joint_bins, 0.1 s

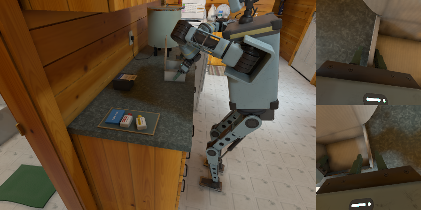R joints 117 59 -104 129 62 -63 60, 472 -212 106, 51 17 -84, 31 -95 -1, 36. L joints 125 -4 -124 108 71 -81 132, 438 21 29, 54 30 -79, 32 -94 -13, 33. Torso joints 473. Base. Camera 96 1127 564, 32 -76 -56, -92 -40 1

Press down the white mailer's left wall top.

128 128 128 128 128 128 128 84 127 128 127 127 127 128 128 77 128 128 128 128
